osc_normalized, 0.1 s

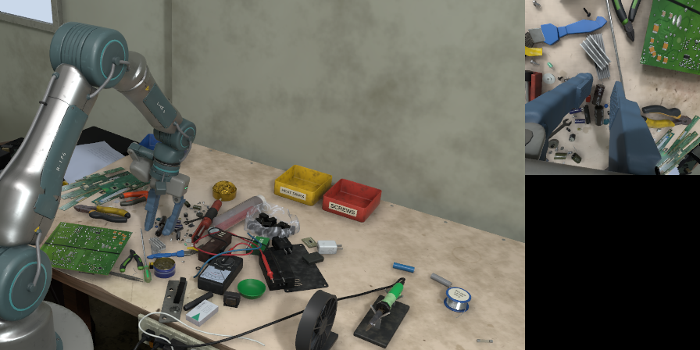R 324 404 768, -24 -6 -97, -84 51 18, 32. Camera 187 -929 1590, 26 85 -45, 96 -27 6

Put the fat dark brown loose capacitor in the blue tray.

[0.000, 0.000, 0.000, -0.001, 0.004, 0.000, 0.46]
